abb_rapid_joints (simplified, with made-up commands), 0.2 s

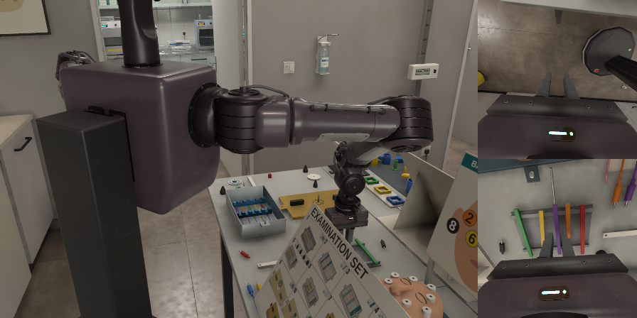R joints 87 57 -120 96 -57 -5 84, 439 -319 51, 0 0 -100, -70 72 0, 15. L joints 104 63 -119 101 -73 2 82, 458 346 164, 0 1 -100, -70 -71 -1, 24. Torso joints 857. Base. Camera -494 -593 709, 77 52 -38, 55 -84 -3
T_ROB_R: MoveAbsJ [87.3,57.4,-120.4,96.5,-57.4,-4.8,83.7], v10, fine, tool0;
T_ROB_R: g_MoveTo 15.1;
T_ROB_L: MoveAbsJ [103.7,63.2,-118.8,101.3,-72.6,2.3,82.2], v10, fine, tool0;
T_ROB_L: g_MoveTo 24.1;
Set_torso [857.2];
Set_base [0.0,0.0,0.0];

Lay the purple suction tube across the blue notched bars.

T_ROB_R: MoveAbsJ [85.8,56.4,-121.4,95.1,-54.8,-5.2,83.4], v100, fine, tool0;
T_ROB_L: MoveAbsJ [104.0,63.4,-118.8,101.5,-73.0,2.4,82.3], v10, fine, tool0;
Set_torso [854.8];
Set_base [0.1,0.1,0.0];
